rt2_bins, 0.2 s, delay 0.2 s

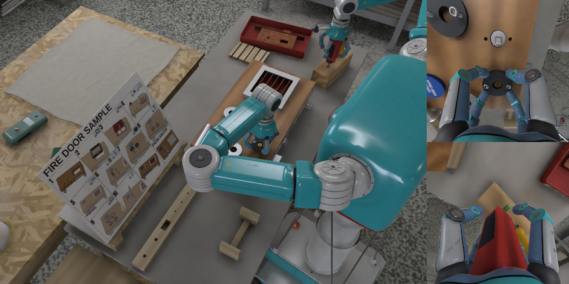R 349 -406 154, -1 1 -100, -6 -100 -1, 68, tips 0 -41 123, 41 0 123, 0 41 123, -41 0 123. L 328 119 140, 0 -1 -100, -59 -81 1, 45, tips 0 27 122, 28 0 122, 0 -32 123, -31 0 122. Base. Camera -47 843 1229, 37 -47 -80, -79 -61 -1

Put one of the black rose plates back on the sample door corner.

0 128 128 128 128 128 128 117 128 128 128 128 128 128 128 128 128 128 128 128 127 128 123 128 128 126 194 128 128 128 128 128 128 128 128 128 129 128 128 128 128 128
